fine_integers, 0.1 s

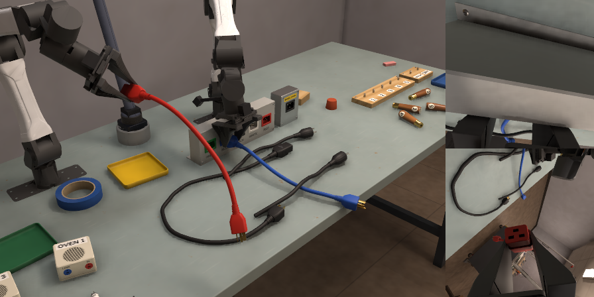R 315 -154 296, 54 64 -56, -17 73 66, 33. L 280 152 51, 22 3 -97, -7 100 2, 48. Camera 1220 -617 713, -68 54 -49, 63 78 -3
31480,-15419,29612,650,23472,9809,3318,27991,15198,5104,-981,29134,341,4815

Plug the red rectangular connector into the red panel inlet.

31827,-11272,29850,1482,23339,11896,2317,27857,15357,5395,-915,29224,447,4785
